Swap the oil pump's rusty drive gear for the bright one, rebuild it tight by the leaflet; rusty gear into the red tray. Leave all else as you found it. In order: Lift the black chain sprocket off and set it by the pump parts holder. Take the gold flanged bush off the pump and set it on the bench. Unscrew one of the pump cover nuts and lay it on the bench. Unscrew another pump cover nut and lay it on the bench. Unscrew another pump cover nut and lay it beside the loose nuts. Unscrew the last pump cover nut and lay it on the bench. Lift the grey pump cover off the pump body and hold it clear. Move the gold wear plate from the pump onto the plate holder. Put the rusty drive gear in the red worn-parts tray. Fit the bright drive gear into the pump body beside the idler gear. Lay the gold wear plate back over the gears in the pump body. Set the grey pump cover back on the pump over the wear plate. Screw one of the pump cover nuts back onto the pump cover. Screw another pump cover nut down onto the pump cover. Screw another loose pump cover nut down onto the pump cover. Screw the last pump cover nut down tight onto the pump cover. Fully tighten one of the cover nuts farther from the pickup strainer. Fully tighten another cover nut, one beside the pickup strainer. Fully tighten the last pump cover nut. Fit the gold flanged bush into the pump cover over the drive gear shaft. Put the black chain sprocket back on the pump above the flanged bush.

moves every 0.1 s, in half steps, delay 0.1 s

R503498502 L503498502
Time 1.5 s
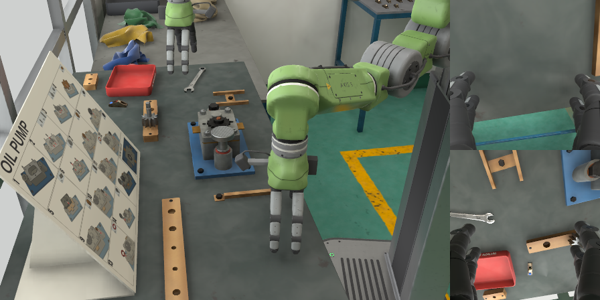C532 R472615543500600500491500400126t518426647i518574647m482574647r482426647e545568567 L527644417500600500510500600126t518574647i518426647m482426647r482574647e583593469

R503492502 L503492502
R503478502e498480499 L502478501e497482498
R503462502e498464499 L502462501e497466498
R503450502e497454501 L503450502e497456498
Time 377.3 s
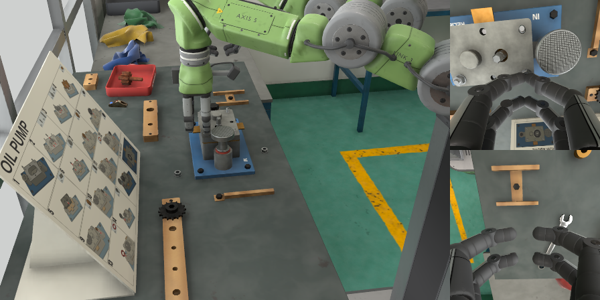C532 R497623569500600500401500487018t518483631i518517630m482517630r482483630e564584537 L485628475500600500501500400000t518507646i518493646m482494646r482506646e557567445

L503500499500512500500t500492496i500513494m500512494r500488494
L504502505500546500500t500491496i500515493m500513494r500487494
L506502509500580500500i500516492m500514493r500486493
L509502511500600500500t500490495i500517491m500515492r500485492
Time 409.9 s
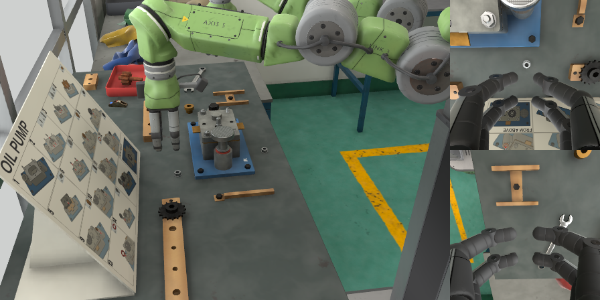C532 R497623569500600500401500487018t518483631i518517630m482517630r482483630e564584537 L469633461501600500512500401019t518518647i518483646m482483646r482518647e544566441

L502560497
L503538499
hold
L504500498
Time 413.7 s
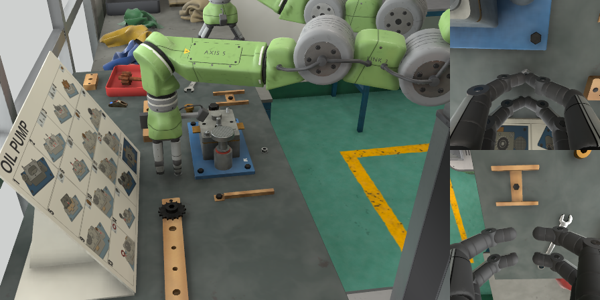C532 R497623569500600500401500487018t518483631i518517630m482517630r482483630e564584537 L469644461500600500513500401000t518507645i518493645m482495645r482505645e544571441

L504418501500504500500
L510418510501504498500
L517426521501506498500
L529448539500506500500
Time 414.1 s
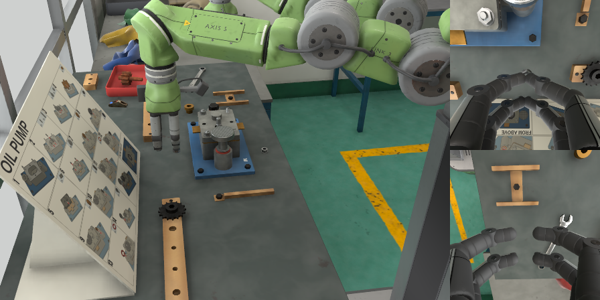C532 R497623569500600500401500487018t518483631i518517630m482517630r482483630e564584537 L470628462499600500510500401000t518507645i518493645m482495645r482505645e545564441

L542468555498506499500
L551486568499506497500
L555494576501508498500
L558498578500508500500
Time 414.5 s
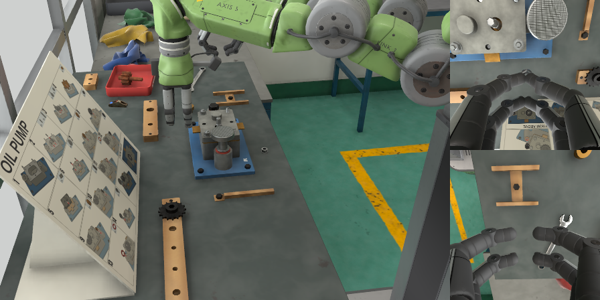C532 R497623569500600500401500487018t518483631i518517630m482517630r482483630e564584537 L479621475500600500505500400000t518507645i518493645m482495645r482505645e552562447

L557498580500506500500
L558500578501506498500
L555502576501506498500
L547508563501504498500
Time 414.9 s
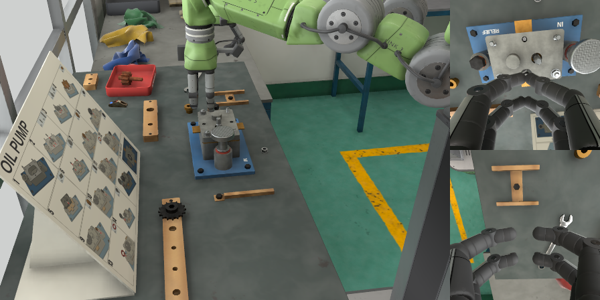C532 R497623569500600500401500487018t518483631i518517630m482517630r482483630e564584537 L489620490499600500501500400000t518507645i518493645m482495645r482505645e557563452

L535510548501504498500
L524516528
L513516513
L506512502
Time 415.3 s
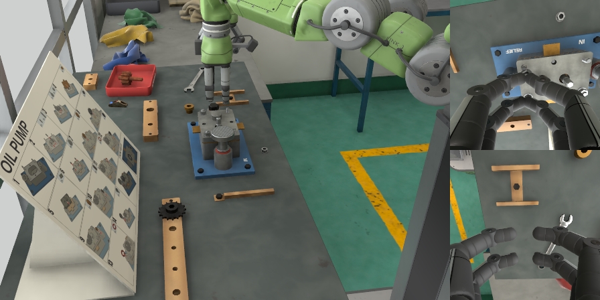C532 R497623569500600500401500487018t518483631i518517630m482517630r482483630e564584537 L497624502500600500498500400000t518507645i518493645m482495645r482505645e560564457

hold
hold
hold
L504500498
L504502498
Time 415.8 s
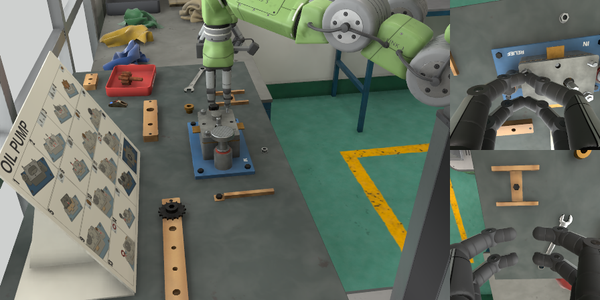C532 R497623569500600500401500487018t518483631i518517630m482517630r482483630e564584537 L497625502500600500498500400000t518507645i518493645m482495645r482505645e560565457

L504502498
L504504498
L502504497
L502504497
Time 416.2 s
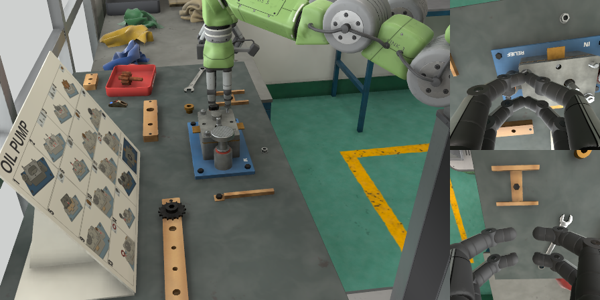C532 R497623569500600500401500487018t518483631i518517630m482517630r482483630e564584537 L497625502500600500498500400000t518507645i518493645m482495645r482505645e560565457

L501504498
L503506499
L504504498
L504504498
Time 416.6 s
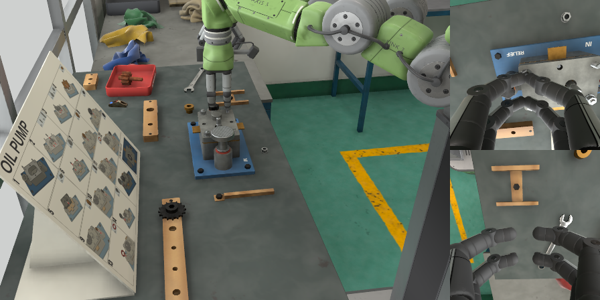C532 R497623569500600500401500487018t518483631i518517630m482517630r482483630e564584537 L497627502500600500498500400000t518507645i518493645m482495645r482505645e560566457

L504502498501500503500
Le496550502
Le493548503
Le492548504
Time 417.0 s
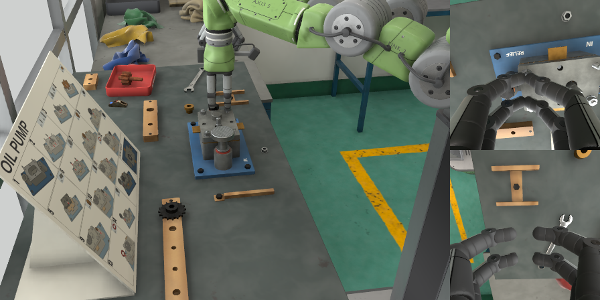C532 R497623569500600500401500487018t518483631i518517630m482517630r482483630e564584537 L497627502499600500498500400000t518507645i518493645m482495645r482505645e561567457

Le492548504
Le492548504
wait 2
L506500506501550503500t500484491i500523486m500524485r500475485
L508500513501598503500t500482490i500526484m500526483r500473483
L513500513501618506500m500527483
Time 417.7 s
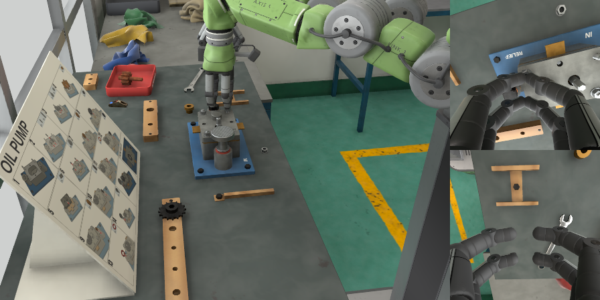C532 R497623569500600500401500487018t518483631i518517630m482517630r482483630e564584537 L497627503499600501474500403000t518507645i518493645m482495645r482505645e561567457

L515500510504620505500
L517500507505620503500
L517500504505620503500
L519500501506620502500
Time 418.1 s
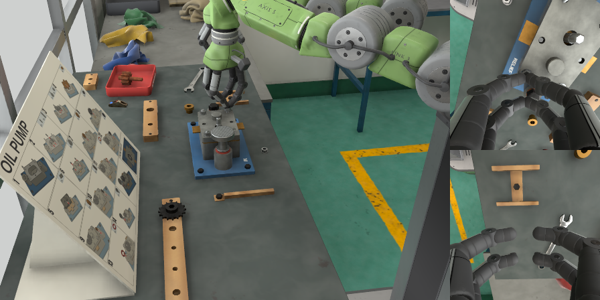C532 R497623569500600500401500487018t518483631i518517630m482517630r482483630e564584537 L500627506498600505405500468000t518507645i518493645m482495645r482505645e563574456

L517500497506620502500
L516500494507620500500
L514500490506610499500
L509498494503568499500t500487493i500519489m500519489r500480488
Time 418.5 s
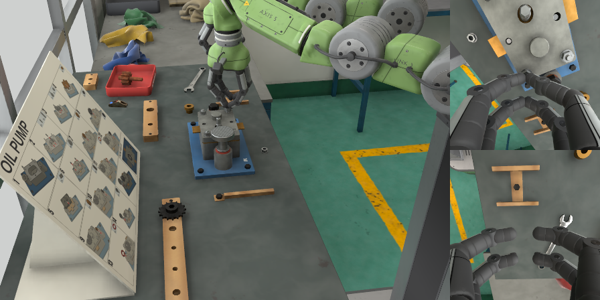C532 R497623569500600500401500487018t518483631i518517630m482517630r482483630e564584537 L504627505504600508410500543000t518507645i518493645m482495645r482505645e563577455

L501498498501516498500t500497498i500506497m500505497r500495497
L495498504501454498500t500504501i500496501m500494501r500506501
L489496505502406501500t500506502i500495502m500493502r500507502
L486498503502384501500i500495502
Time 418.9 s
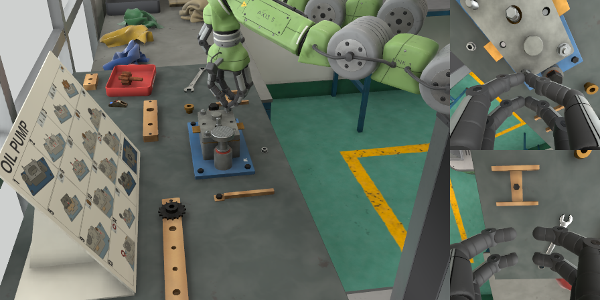C532 R497623569500600500401500487018t518483631i518517630m482517630r482483630e564584537 L503627505503600509404500529003t518509645i518491646m482491646r482509646e563577455

L487498498500380500500r500503501
L489498495500382500500t500501500m500499500
L490498493500382500500
L491498489502382501500i500501500
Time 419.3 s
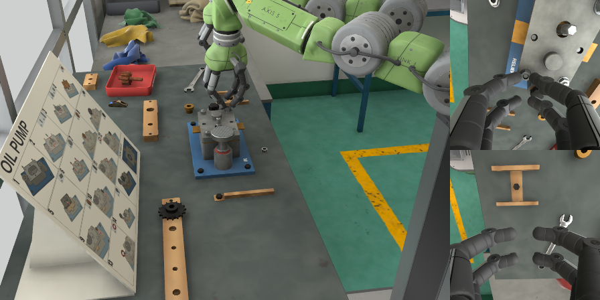C532 R497623569500600500401500487018t518483631i518517630m482517630r482483630e564584537 L500627505496600509411500455009t518513647i518487647m482488647r482512647e565575454

L492498487502382501500t500497500i500504500m500503500r500497500
L494500484500382500500t500495500i500506500m500505500r500495500
L497500483500390500500t501500500i500506500r500495500
L500500490500430500500t500502500i500501500m500505500r500494500
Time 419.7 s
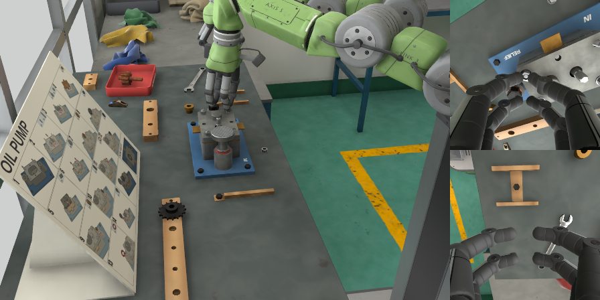C532 R497623569500600500401500487018t518483631i518517630m482517630r482483630e564584537 L497627502490599502486500401003t518510647i518491647m482492647r482508647e566570455

L502502494500474500500t500496498i500507496m500505497r500494497
L502502497500496500500t500492497i500509495m500508496r500492496
L502500497m500507496
Li500509496m500508496r500492496
